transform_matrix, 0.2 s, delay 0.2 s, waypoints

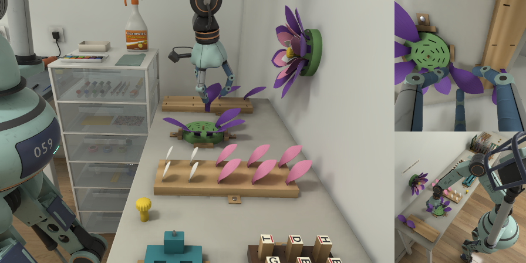R 424 251 102, 8 21 -97, 33 91 23, 52, tips 0 -33 146, 30 17 147, -29 16 146. Base. Camera 481 -534 365, -10 89 -44, 99 13 3
matrix: -0.939 0.335 0.082 0.424 0.345 0.915 0.210 0.251 -0.005 0.226 -0.974 0.102; gripper: 0.052; thumb: 0.000 -0.033 0.146; index: 0.030 0.017 0.147; middle: -0.029 0.016 0.146
base: 0.000 0.000 0.000

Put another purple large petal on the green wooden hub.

matrix: -0.967 0.245 0.062 0.428 0.253 0.945 0.209 0.236 -0.007 0.217 -0.976 0.079; gripper: 0.050; index: 0.029 0.017 0.147; middle: -0.027 0.016 0.147
